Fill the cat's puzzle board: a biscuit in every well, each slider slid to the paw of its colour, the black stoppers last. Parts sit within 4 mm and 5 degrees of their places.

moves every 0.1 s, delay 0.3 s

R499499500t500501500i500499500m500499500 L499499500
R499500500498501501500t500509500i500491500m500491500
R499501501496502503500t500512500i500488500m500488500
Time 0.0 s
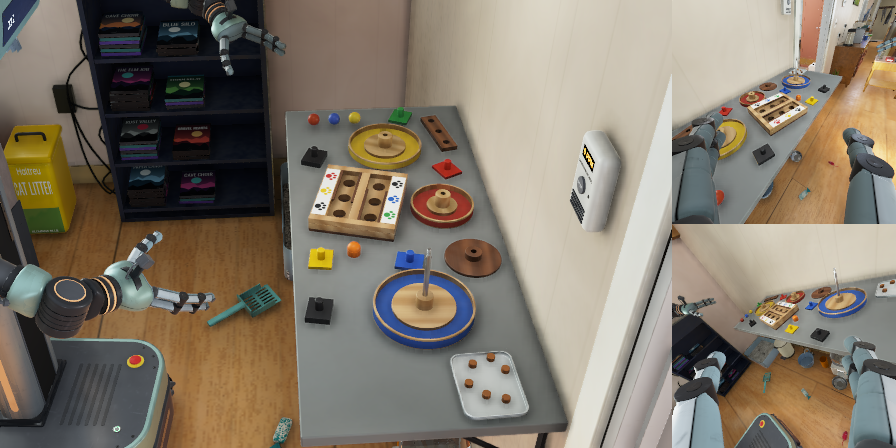C539 R434740517559534573562539432126t500425646i512574647m488574647e333685500 L454739706559534426420508440126t500575645i512426647m488426647e343698741

R499502502494503505500t500511499i500489499m500489499
R500504502492505507500t500508499i500490499m500490499
R500505503489506509500t500506500i500489500m500489500
R500506503487508510500t500506500i500488500m500488500
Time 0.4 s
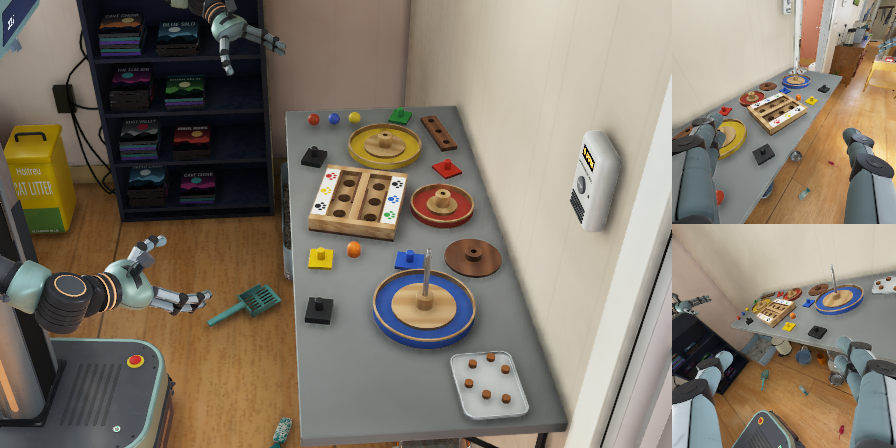C539 R435740517559539571559539429111t500435646i512563647m488563647e332684499 L454739706559534426420508440126t500575645i512426647m488426647e343698741

R500507503486508510500t500506500i500488500m500488500
R501507503486509509500t500507500i500488500m500488500
R501507504486509509500t500508500i500488500m500488500
R500506504487509508500t500509500i500488500m500488500
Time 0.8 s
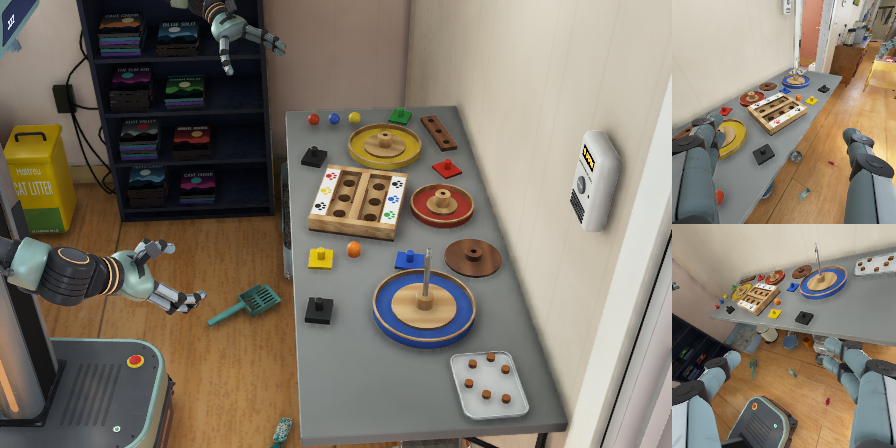C539 R435744518559556558547534419089t500443646i512550647m488550647e330677495 L454739706559534426420508440126t500575645i512426647m488426647e343698741

R500506504487509508500t500509500i500488500m500488500
R500507503487510507500t500509500i500488500m500488500
R501507502486510506500t500509500i500488500m500488500
R501507502486511506500t500511500i500488500m500488500
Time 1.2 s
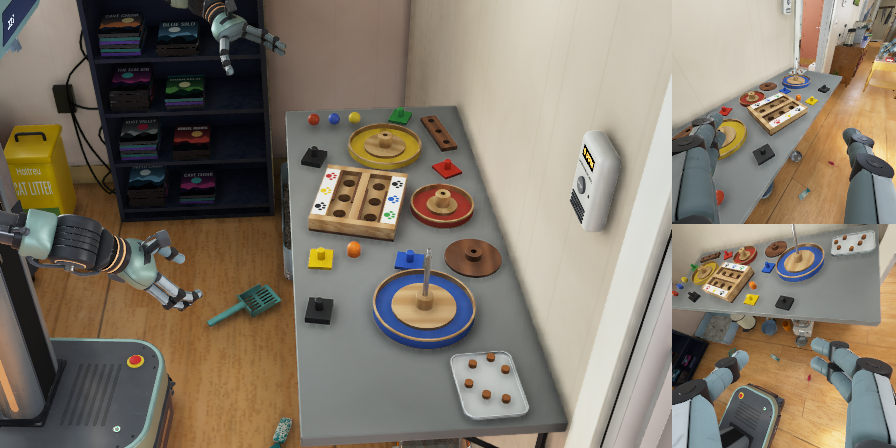C539 R436747519557573538533522408066t500453646i512536647m488536647e329673493 L454739706559534426420508440126t500575645i512426647m488426647e343698741

R501507502485512506500t500512500i500495500m500495500
R501507502485512505500t500512500i500495500m500495500
R501507502485511504500t500512500
R500507502487510503500t500504499i500495499m500495499
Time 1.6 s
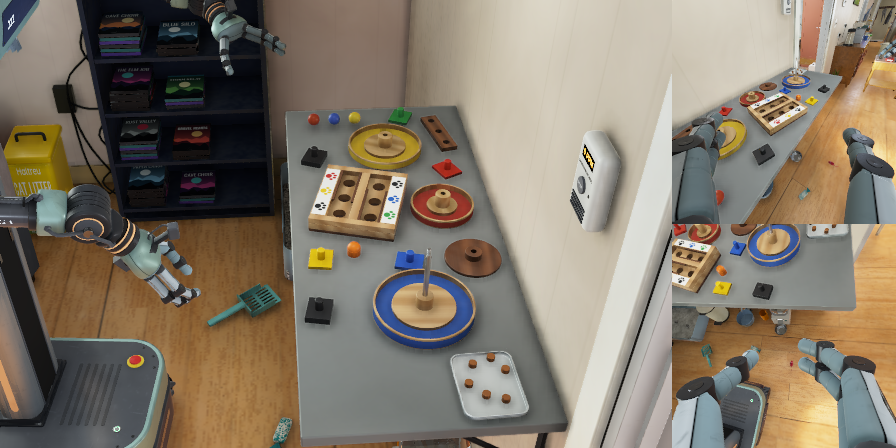C539 R436751520554583516518507402040t500465646i512522647m488522647e329681497 L454739706559534426420508440126t500575645i512426647m488426647e343698741

R500506503488509503500t500501500i500499500m500499500
R500504502490507502500t500503499i500498499m500498499
R500503501492505502500t500513496i500492497m500492497
R499502500495504501500t500504500i500501500m500501500
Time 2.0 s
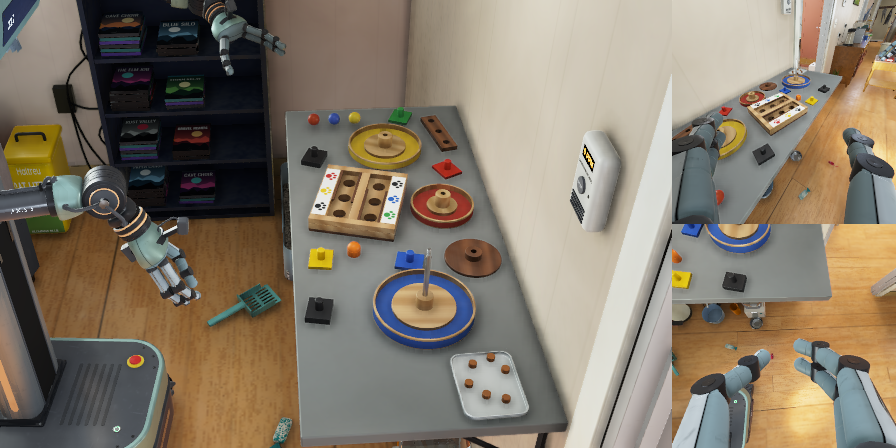C539 R437754520549587492503489401025t500476645i512518646m488518646e329698511 L454739706559534426420508440126t500575645i512426647m488426647e343698741

R499502500497503501500t500503500i500498500m500498500
Rt500497502i500505502m500505502
R499499500499500500500i500503501m500503501
R499499500
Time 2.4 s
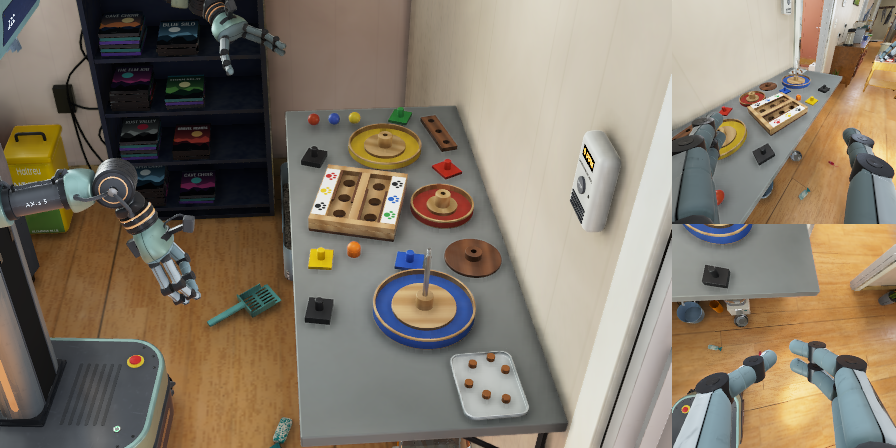C539 R437755521546587480497479402015t500483644i512515645m488515645e331707522 L454739706559534426420508440126t500575645i512426647m488426647e343698741

hold
hold
hold
R498499500
hold
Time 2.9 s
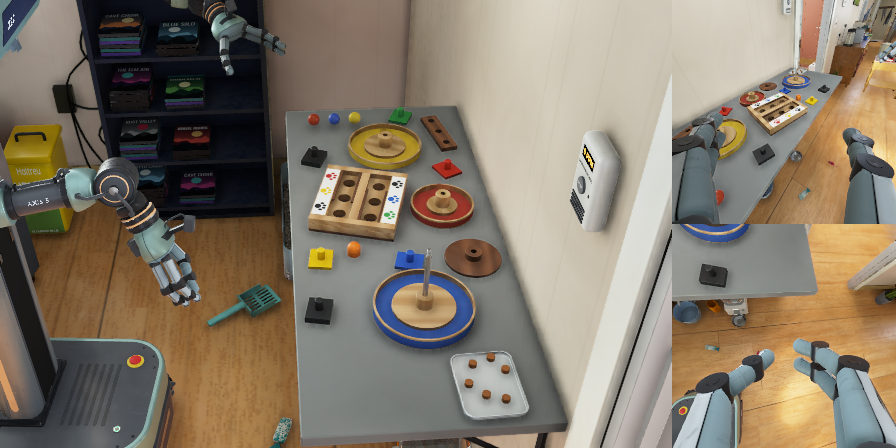C539 R437756521546586479496478402020t500481645i512518646m488518646e331708523 L454739706559534426420508440126t500575645i512426647m488426647e343698741

hold
R499499499
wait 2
B501498503
B503494511
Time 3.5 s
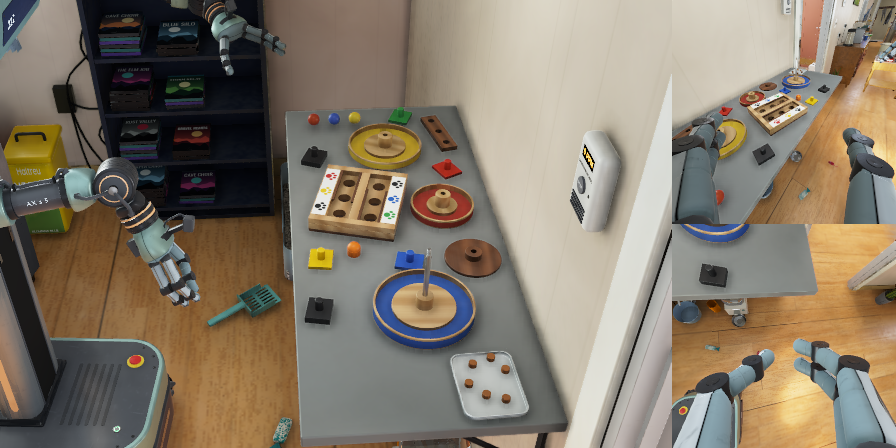C539 R437755521546586479496478402020t500481645i512518646m488518646e331708523 L454739706559534426420508440126t500575645i512426647m488426647e343698741

B506488523
B508482533
B511476543
B514471552
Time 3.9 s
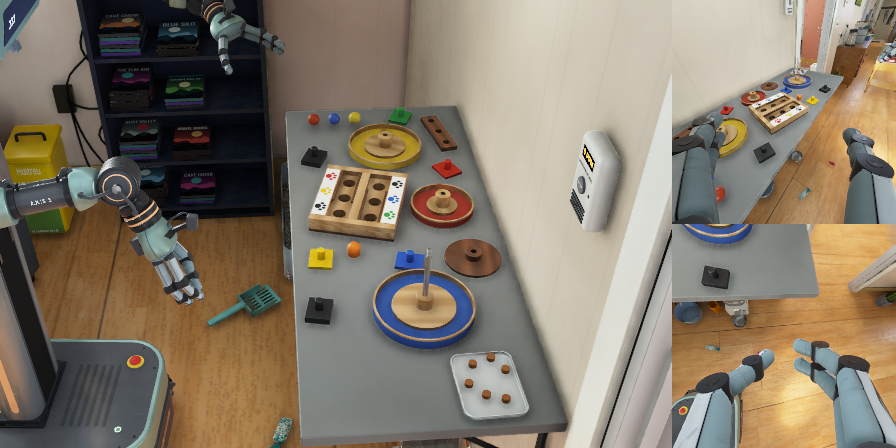C539 R439755522546586480498478402020t500481645i512518646m488518646e333708522 L453739708560534428422508439126t500575645i512426647m488426647e342698740

B517467561
B520463570
B521460576
B523457580
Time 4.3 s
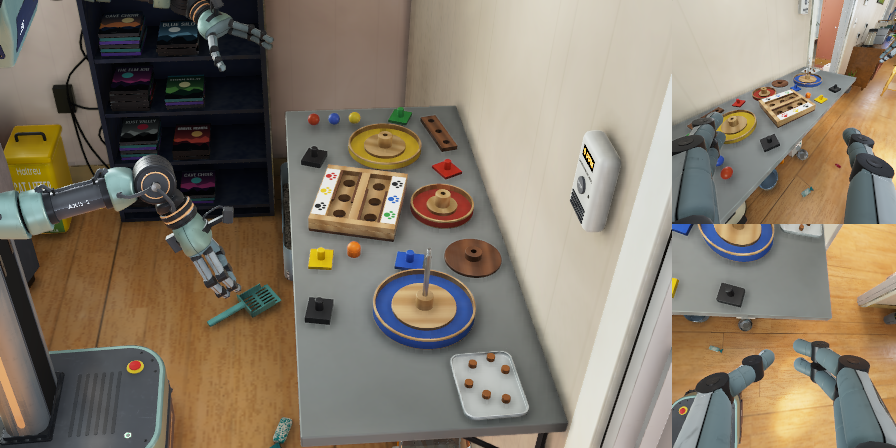C539 R457755527548586486511478403020t500481645i512518646m488518646e349708515 L446739713569534436430508429126t500575645i512426647m488426647e333698732

B523456582
B524456583
B524456585
B524456583
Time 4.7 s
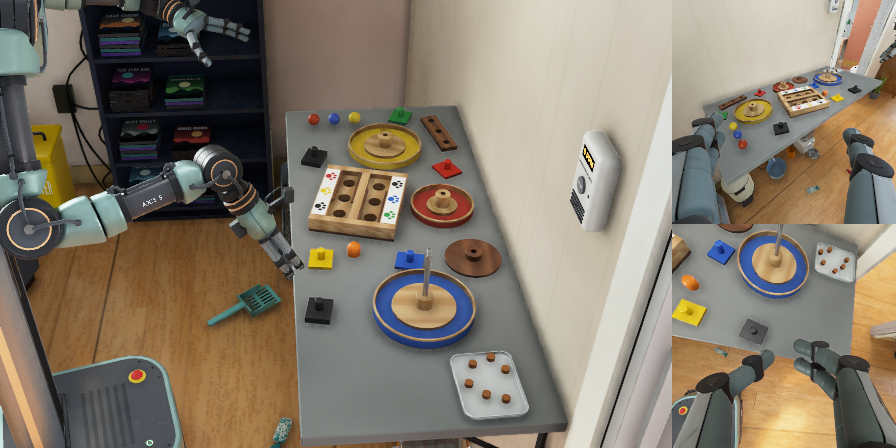C539 R484755542550586497532478408020t500481645i512518646m488518646e380708507 L433739721581534452447508415126t500575645i512426647m488426647e319698716

B522458580
B521460575
B520462571
B518465564
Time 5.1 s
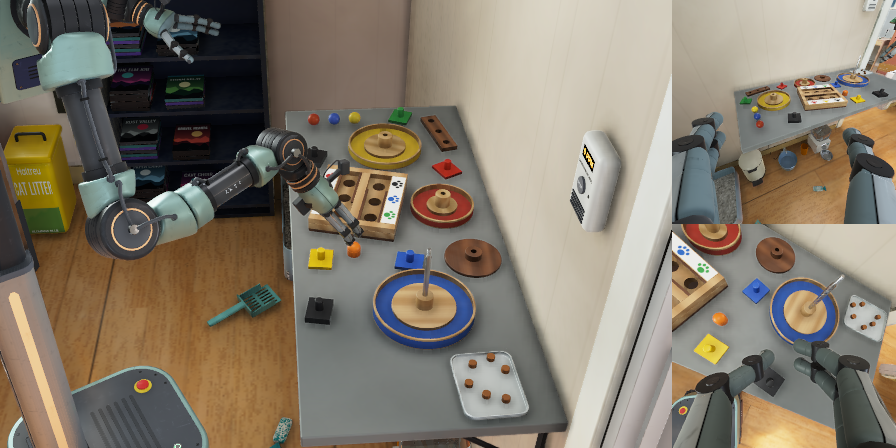C539 R510756565549586509553478418020t500481645i512518646m488518646e417708506 L418739727590534473469508405126t500575645i512426647m488426647e308698694

B515469557
B512475548
B510481537
B507486526
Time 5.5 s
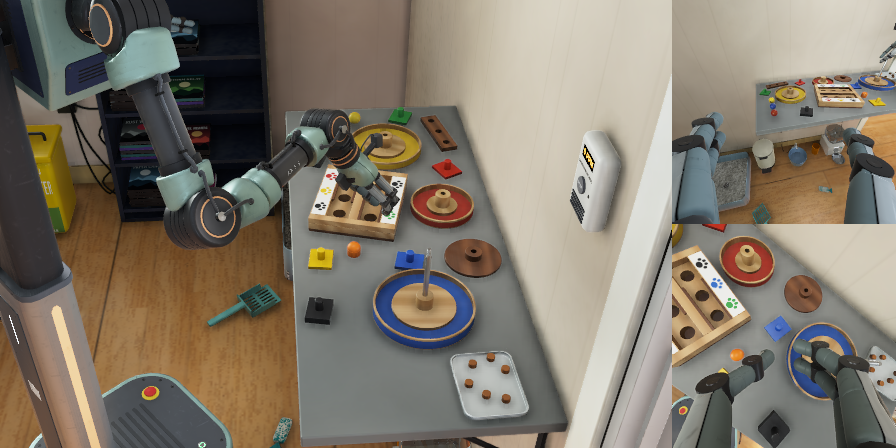C539 R526756587547587518568478430020t500481645i512518646m488518646e448708512 L404739728594534491488508401126t500575645i512426647m488426647e303698675

B504491516
hold
hold
hold
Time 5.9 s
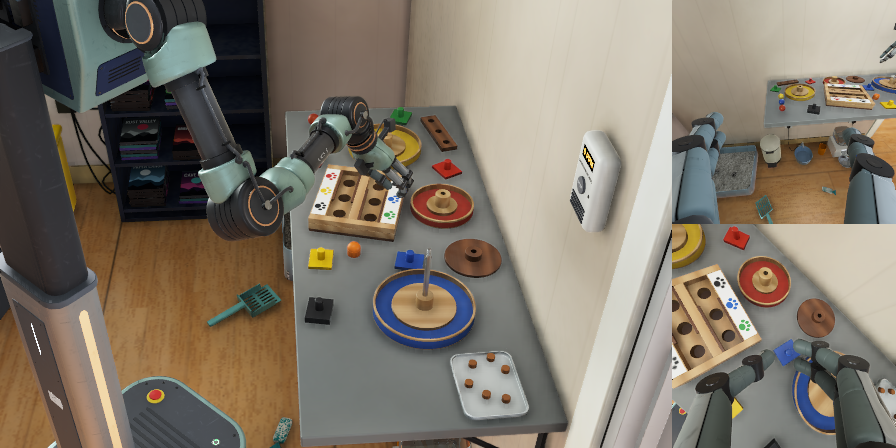C539 R532756600545587523574478437020t500481645i512518646m488518646e464708518 L398739728594534501498508400126t500575645i512426647m488426647e301698663

hold
hold
hold
hold
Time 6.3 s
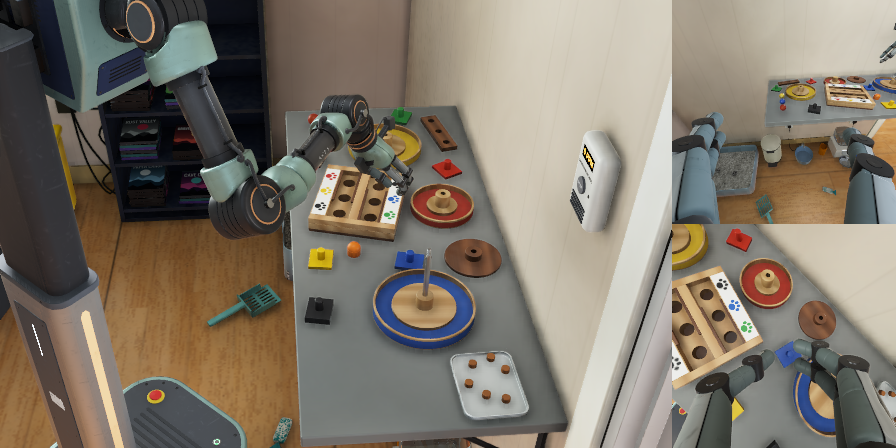C539 R532755601545586523575478437020t500481645i512518646m488518646e465708519 L396739728594534501498508400126t500575645i512426647m488426647e301698662

hold
hold
hold
R499503499e500504501 L499503499e501504500
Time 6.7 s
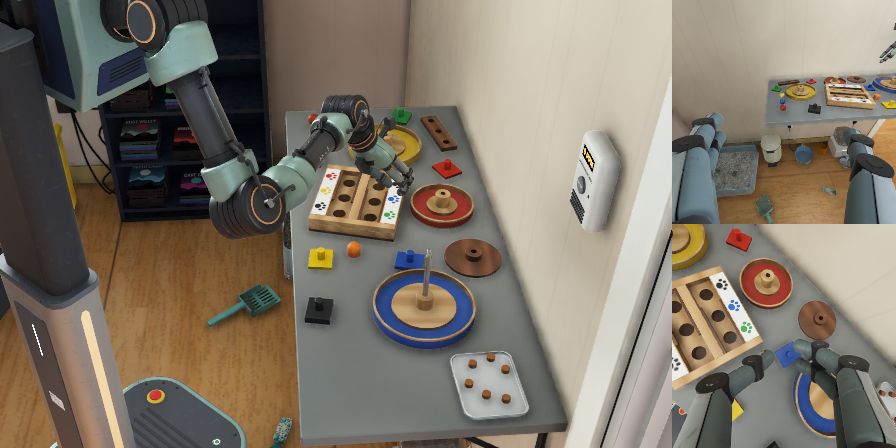C539 R532756601545586523575478437020t500481645i512518646m488518646e465708519 L397739728594534501498508400126t500575645i512426647m488426647e301698662

R500511499e500512501 L500511499e501512500
R500520499e499520501 L500519499e502520500
R500525499e498523502 L500524499e503524500
R500525499e498523502 L500525499e503524499
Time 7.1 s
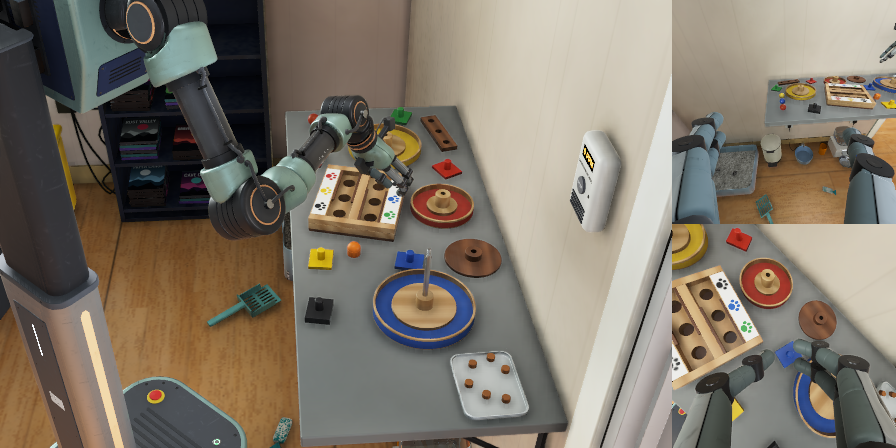C539 R532757601545586523575478437020t500481645i512518646m488518646e465708519 L397740728594534501498508400126t500575645i512426647m488426647e301698662

R499523499e499522501 L500523499e502523500
R499518499e501521500 L499518499e499520501
R499511499e504517499 L499511499e496515502
R500503499
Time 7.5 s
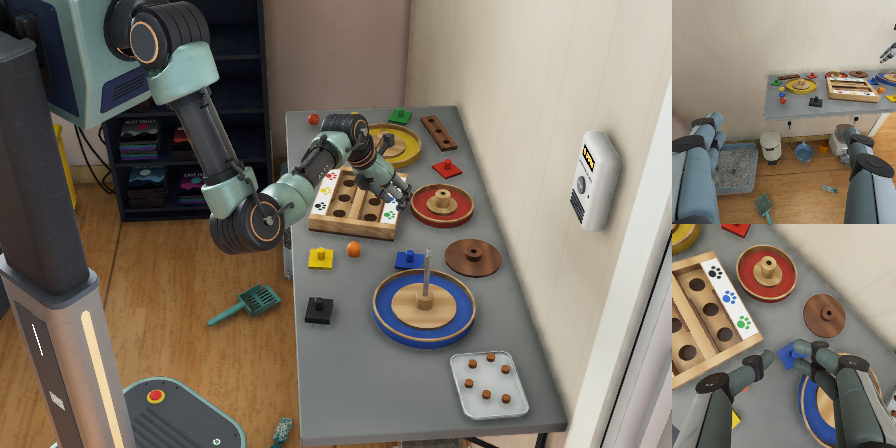C539 R532767601545586523575478437020t500481645i512518646m488518646e465717519 L397750728594534501498508400126t500575645i512426647m488426647e302707662

hold
hold
hold
hold
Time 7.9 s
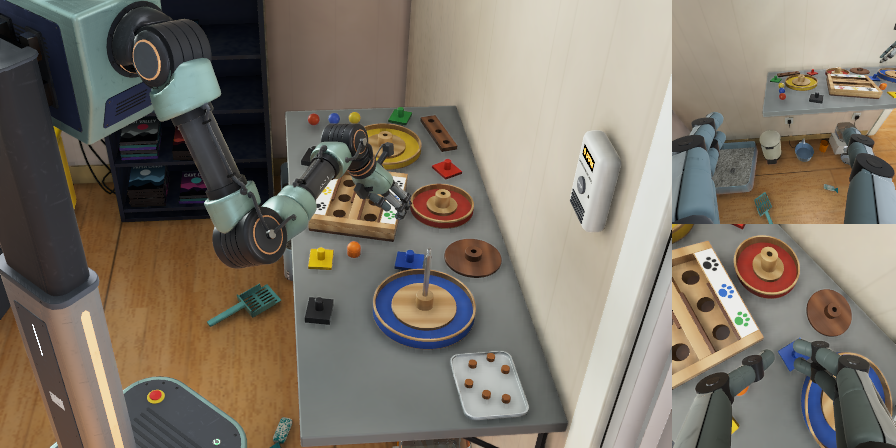C539 R532771601545586523575478437020t500481645i512518646m488518646e465724519 L397754728594534501498508400126t500575645i512426647m488426647e301714662

R507497493500502500500
R515495486500504501500
R524494478499507502500
R529494473499509502500
R535492468499510502500
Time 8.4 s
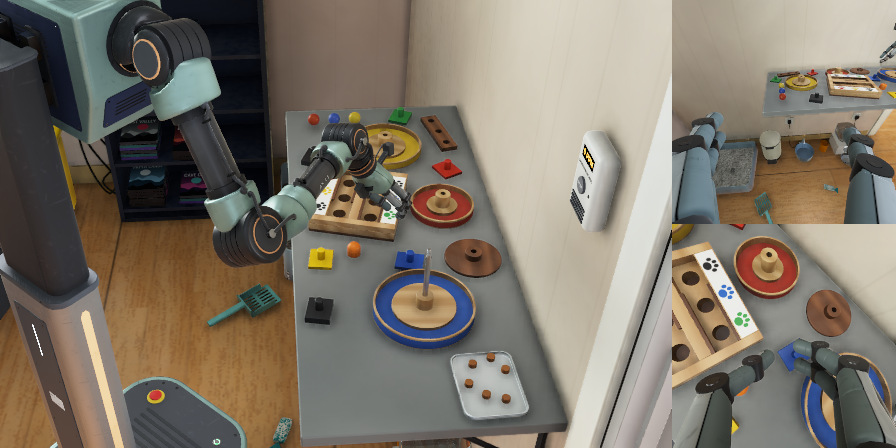C539 R533771600545586523574478436020t500481645i512518646m488518646e466723518 L397754728594534501498508400126t500575645i512426647m488426647e301713662

R537492463499511502500
R539491460500513502500
R538493459500513502500
R537495457499513501500
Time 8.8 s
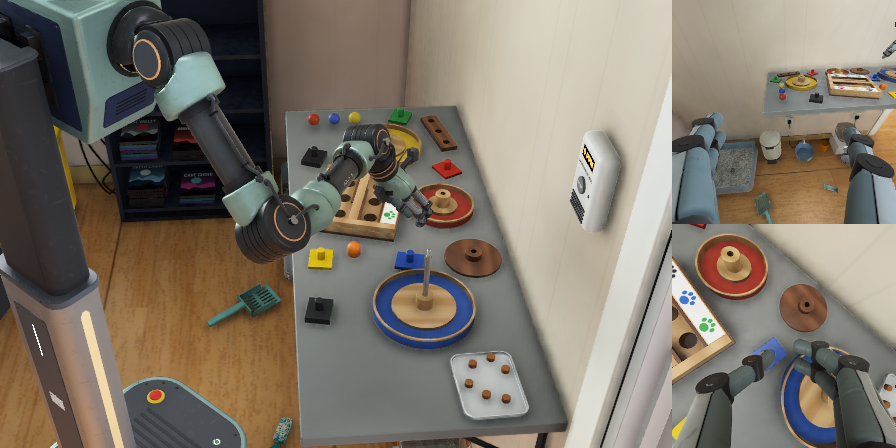C539 R544768590545588517567480429020t500481645i512518646m488518646e477713512 L397754728594534501498508400126t500575645i512426647m488426647e301713662

R534498455499513501500 L499499499
R531500454499513501500
R527503452500513500500
R523506451500513500500
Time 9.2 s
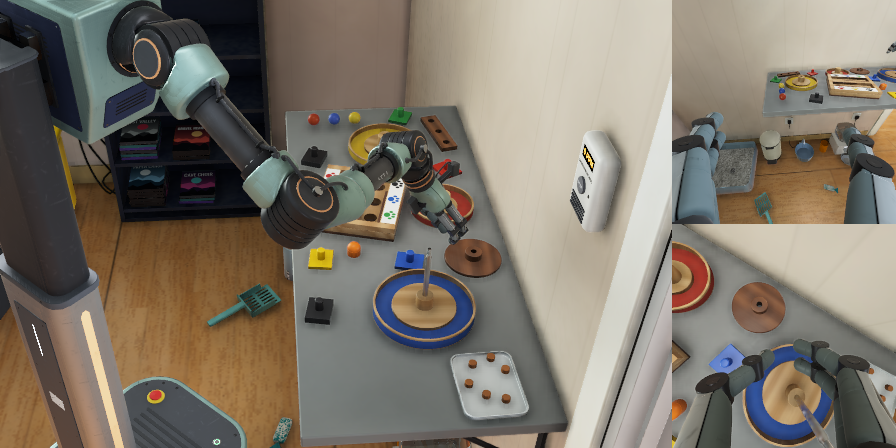C539 R562766570544589507552481417020t500481645i512518646m488518646e489694504 L397754728594534501498508400126t500575645i512426647m488426647e301713662

R520509449500513499500
R518511447500513499500
R514513447501512499500
R511514448501511499500
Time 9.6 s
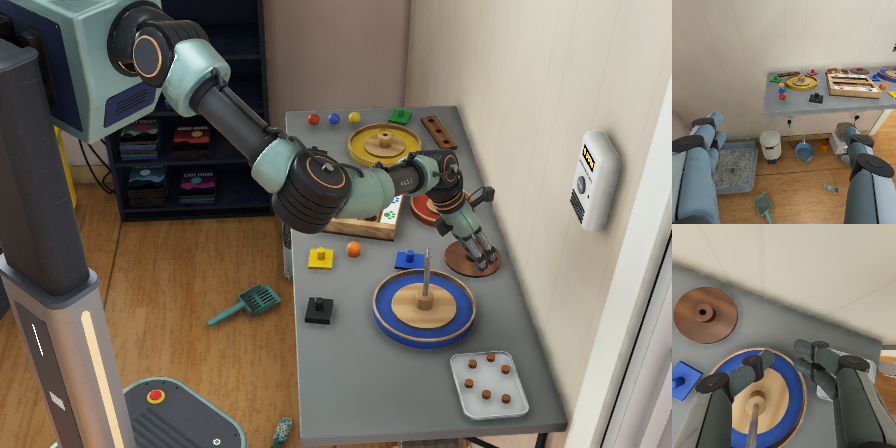C539 R572767553544590500538481409020t500481645i512518646m488518646e492687502 L397754728594534501498508400126t500575645i512426647m488426647e301713662

R509516447501512498500
R507517449501511498500
R506519451500510498500
R504520456500509498500
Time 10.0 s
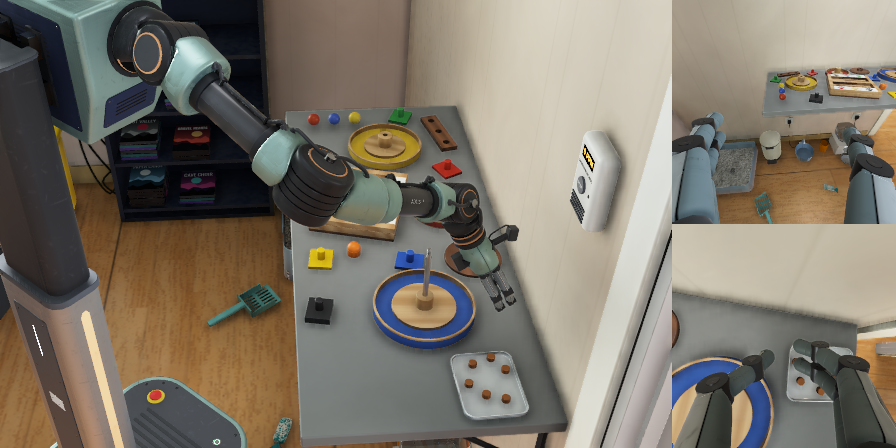C539 R579773531544589493521482404020t500481645i512518646m488518646e492683500 L397754728594534501498508400126t500575645i512426647m488426647e301713662

R504519463501508498500
R503518471501506499500
R501518479500504499500
R500515488500502499500
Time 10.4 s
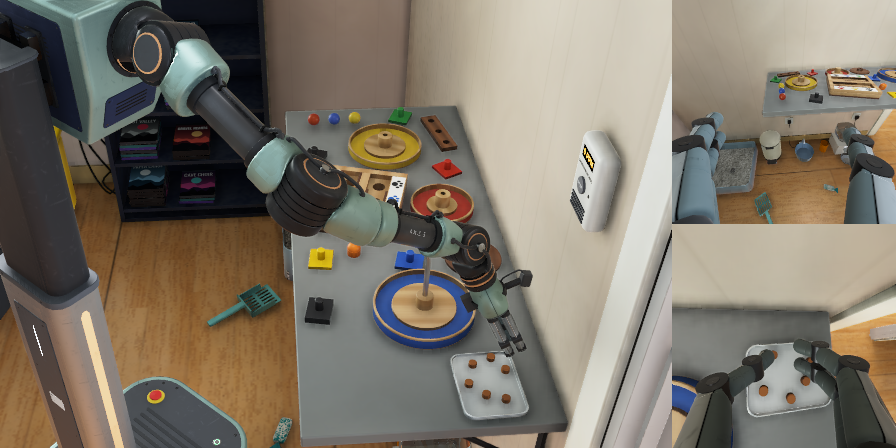C539 R581781511545588487506482402020t500481645i512518646m488518646e490688500 L397754728594534501498508400126t500575645i512426647m488426647e301713662

R499512493
R499506497500501500500
hold
hold
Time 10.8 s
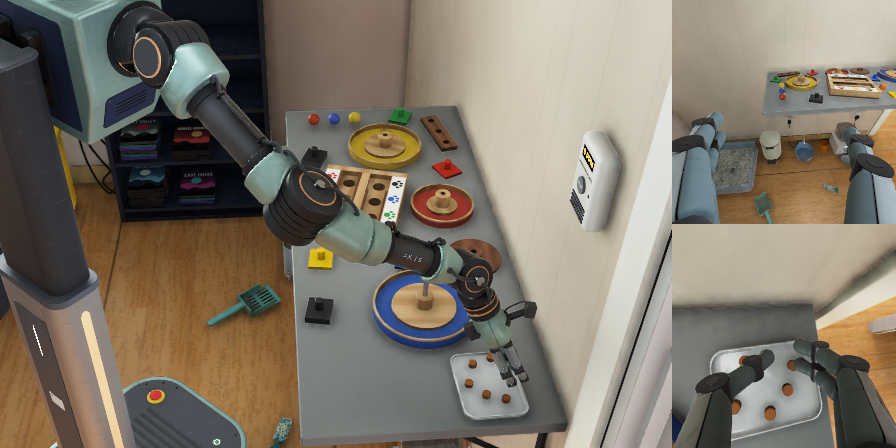C539 R582789502545588485500484401020t500481645i512518646m488518646e488696504 L397754728594534501498508400126t500575645i512426647m488426647e301714662

hold
R499499500
hold
hold
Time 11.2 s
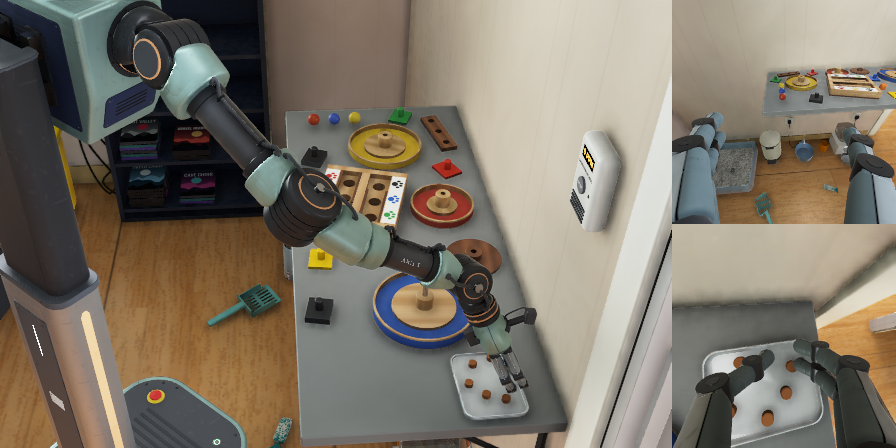C539 R582790501545588485499483401020t500481645i512518646m488518646e488698506 L397754728594534501498508400126t500575645i512426647m488426647e301713662

hold
hold
hold
R498498500
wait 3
R496503495500501499500
R493508491499502499500
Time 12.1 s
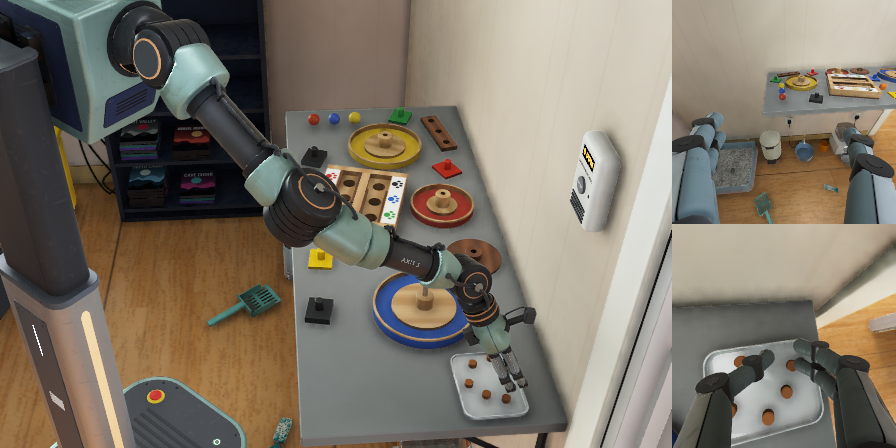C539 R582790501545588485499483401020t500481645i512518646m488518646e488697505 L397754728594534501498508400126t500575645i512426647m488426647e301713662

R492512490499503500500
R494512492500502500500
R496511495
R497508498
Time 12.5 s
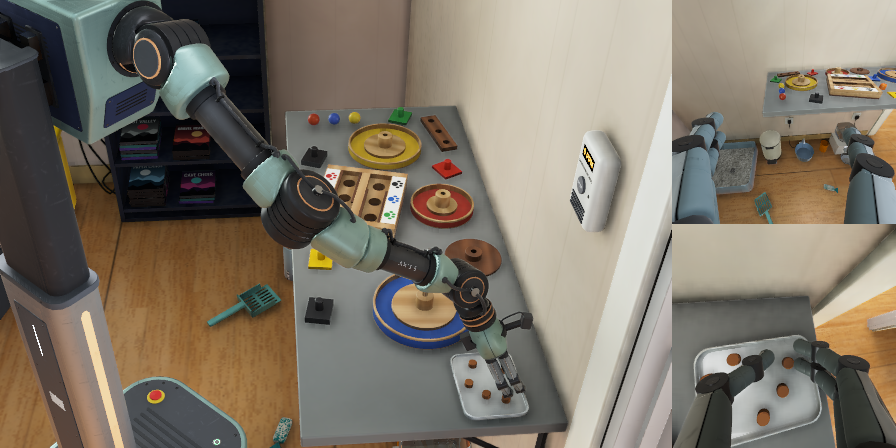C539 R580793499545588483497483402020t500481645i512518646m488518646e487698505 L397754728594534501498508400126t500575645i512426647m488426647e301713662

R499504500
hold
hold
hold
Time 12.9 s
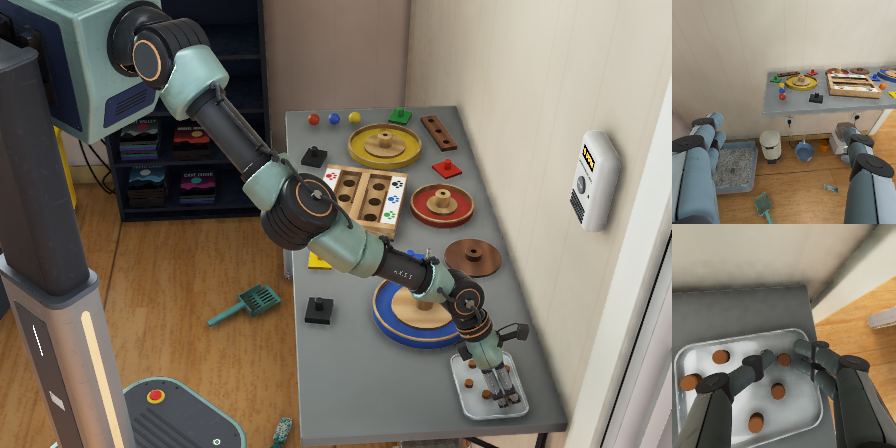C539 R579797498545588483496483402020t500481645i512518646m488518646e487701508 L397754728594534501498508400126t500575645i512426647m488426647e301714662

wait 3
R499500499
hold
R499500500
hold
hold
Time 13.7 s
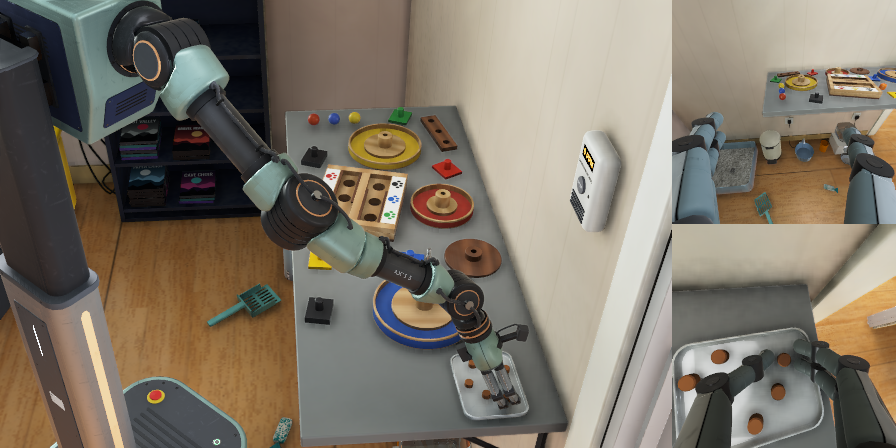C539 R579797498545588483496483402020t500481645i512518646m488518646e487702509 L397754728594534501498508400126t500575645i512426647m488426647e301713662

hold
Rt500504500i500495500m500495500
hold
Rt500504500
R499498499t500504500i500495500m500495500
Rt500504500i500495500m500495500
